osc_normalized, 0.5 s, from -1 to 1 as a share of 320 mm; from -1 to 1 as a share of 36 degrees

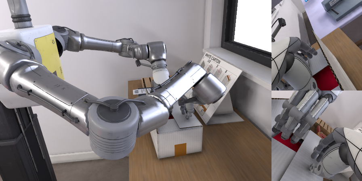R 651 -114 945, -1 26 -97, -4 96 26, 12, tips 16 38 134, 25 66 135, 7 66 135, -11 67 131. L 550 -71 980, 0 0 -100, -4 100 0, 104, tips 9 7 133, 25 -112 135, 6 -114 135, -12 -113 132. Base. Camera 429 -822 1365, 3 92 -38, 99 -7 -9

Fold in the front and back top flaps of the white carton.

[-0.002, 0.001, -0.003, 0.000, 0.000, 0.000, 0.67, -0.002, -0.006, 0.000, 0.000, 0.000, 0.000, 0.000, 0.000, 0.000, 0.000, 0.000, 0.000, -0.141, 0.046, 0.162, 0.000, 0.000, 0.000, -0.99, -0.001, 0.004, 0.001, 0.000, 0.000, 0.000, 0.000, 0.000, 0.000, 0.000, 0.000, 0.000, 0.000, 0.000, 0.000]
